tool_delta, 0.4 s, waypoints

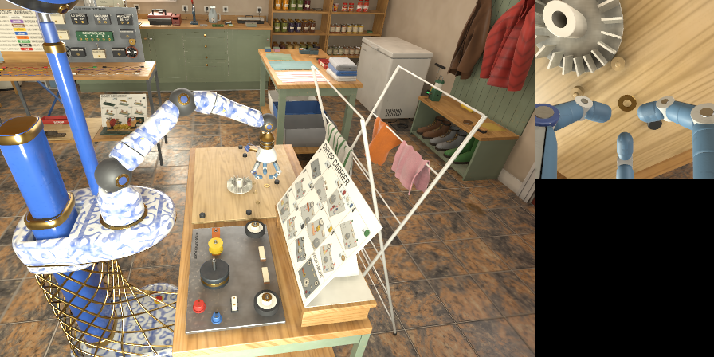R 18 781 1176, -1 100 0, 83 1 56, 32, tips 0 -24 132, 21 12 133, -20 12 133. Base. Camera 837, 2 56 83, 100 -4 0

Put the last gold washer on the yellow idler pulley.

R496507546500500500501t500501500i499499500m501499500 B500500500
